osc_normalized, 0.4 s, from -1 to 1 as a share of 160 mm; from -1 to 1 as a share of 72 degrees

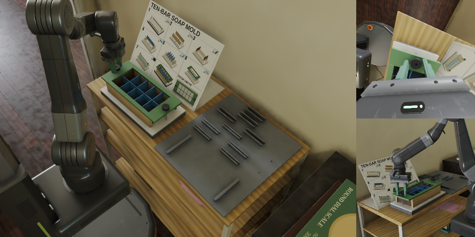R 408 268 833, 0 0 -100, 90 45 0, 37. Base. Camera -101 -710 1824, 41 47 -78, 75 -66 0

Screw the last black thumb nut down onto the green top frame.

[-0.002, 0.001, 0.006, 0.000, 0.000, 0.639, 0.33, 0.000, 0.000, 0.000]
